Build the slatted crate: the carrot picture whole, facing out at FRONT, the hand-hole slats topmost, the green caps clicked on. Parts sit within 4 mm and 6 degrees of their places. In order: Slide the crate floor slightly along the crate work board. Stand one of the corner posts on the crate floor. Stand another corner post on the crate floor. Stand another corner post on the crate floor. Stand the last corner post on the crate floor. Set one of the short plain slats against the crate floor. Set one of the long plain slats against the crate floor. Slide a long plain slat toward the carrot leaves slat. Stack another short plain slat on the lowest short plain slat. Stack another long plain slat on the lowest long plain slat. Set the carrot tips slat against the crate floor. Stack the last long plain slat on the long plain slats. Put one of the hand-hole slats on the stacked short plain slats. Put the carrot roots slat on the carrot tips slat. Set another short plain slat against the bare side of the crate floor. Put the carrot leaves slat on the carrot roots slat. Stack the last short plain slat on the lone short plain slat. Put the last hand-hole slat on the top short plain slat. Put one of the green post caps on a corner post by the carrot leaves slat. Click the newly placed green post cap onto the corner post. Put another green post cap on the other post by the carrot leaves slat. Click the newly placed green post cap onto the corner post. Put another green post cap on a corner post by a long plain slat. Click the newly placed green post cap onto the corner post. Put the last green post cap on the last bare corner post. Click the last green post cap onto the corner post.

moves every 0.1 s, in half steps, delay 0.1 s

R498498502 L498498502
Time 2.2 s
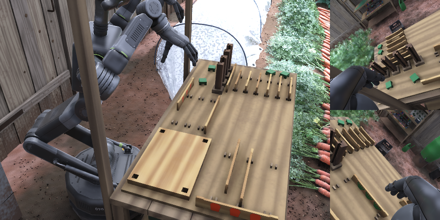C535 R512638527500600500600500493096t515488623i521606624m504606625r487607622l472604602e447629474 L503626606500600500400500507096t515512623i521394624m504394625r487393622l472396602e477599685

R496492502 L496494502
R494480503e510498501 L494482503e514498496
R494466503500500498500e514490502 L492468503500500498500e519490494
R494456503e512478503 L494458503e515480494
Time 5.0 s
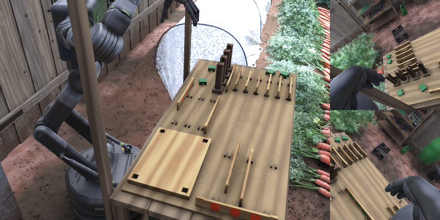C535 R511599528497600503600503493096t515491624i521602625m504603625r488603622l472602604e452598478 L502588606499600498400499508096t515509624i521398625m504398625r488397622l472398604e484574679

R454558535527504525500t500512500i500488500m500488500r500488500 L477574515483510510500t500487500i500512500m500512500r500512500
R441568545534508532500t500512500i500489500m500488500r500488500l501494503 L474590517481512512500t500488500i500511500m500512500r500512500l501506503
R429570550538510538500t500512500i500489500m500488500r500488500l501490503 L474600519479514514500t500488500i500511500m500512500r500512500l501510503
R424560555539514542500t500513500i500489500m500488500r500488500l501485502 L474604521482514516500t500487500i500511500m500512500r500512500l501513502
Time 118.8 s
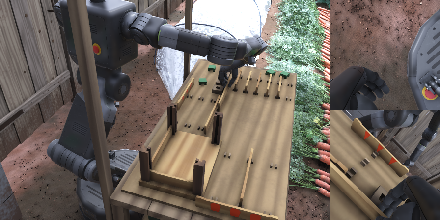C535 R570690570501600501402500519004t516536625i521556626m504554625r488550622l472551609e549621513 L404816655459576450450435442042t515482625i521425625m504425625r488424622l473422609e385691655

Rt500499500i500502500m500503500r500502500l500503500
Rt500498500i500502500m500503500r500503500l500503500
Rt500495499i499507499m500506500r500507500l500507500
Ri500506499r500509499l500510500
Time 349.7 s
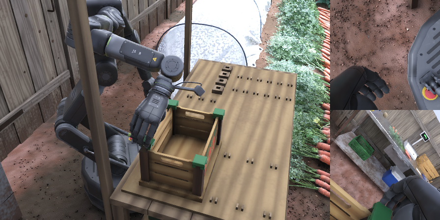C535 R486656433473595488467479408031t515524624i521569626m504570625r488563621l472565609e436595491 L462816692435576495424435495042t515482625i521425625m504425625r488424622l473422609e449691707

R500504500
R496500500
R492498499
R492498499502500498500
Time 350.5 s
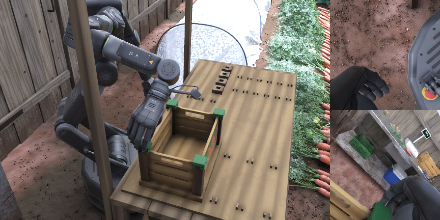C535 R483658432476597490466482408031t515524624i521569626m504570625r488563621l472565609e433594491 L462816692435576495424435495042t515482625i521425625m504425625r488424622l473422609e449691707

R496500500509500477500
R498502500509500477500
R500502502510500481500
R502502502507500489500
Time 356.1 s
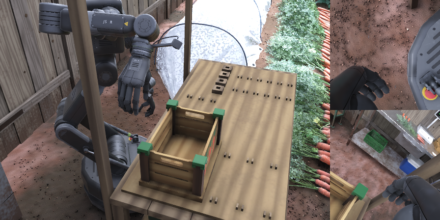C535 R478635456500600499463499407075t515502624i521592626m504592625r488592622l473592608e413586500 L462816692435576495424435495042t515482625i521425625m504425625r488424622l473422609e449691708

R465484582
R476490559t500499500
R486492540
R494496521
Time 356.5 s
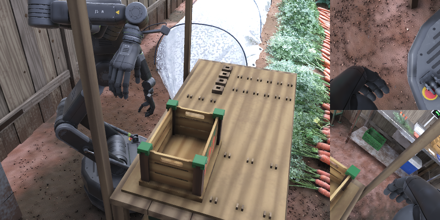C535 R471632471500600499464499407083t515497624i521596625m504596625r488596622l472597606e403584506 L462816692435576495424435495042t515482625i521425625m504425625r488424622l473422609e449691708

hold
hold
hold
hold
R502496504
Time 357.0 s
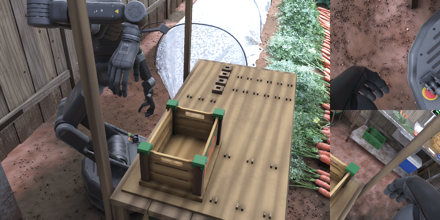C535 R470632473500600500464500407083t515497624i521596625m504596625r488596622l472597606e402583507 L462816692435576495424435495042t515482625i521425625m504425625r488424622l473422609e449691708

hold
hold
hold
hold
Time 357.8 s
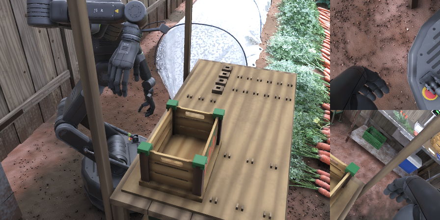C535 R470632473500600500464500407083t515497624i521596625m504596625r488596622l472597606e402583507 L462816692435576495424435495042t515482625i521425625m504425625r488424622l473422609e449691708

done
